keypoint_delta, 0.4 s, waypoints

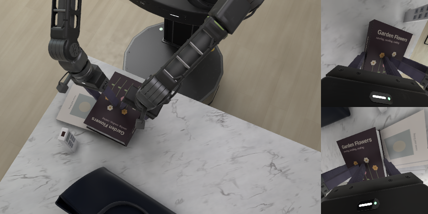R -183 1036 471, 31 94 -15, -84 35 42, 65. L -90 1036 427, -31 94 16, -84 -34 41, 66. Camera 1122, 0 92 39, 100 0 0

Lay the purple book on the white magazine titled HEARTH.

R412498510508497513511498495 L407498530492497487488498503
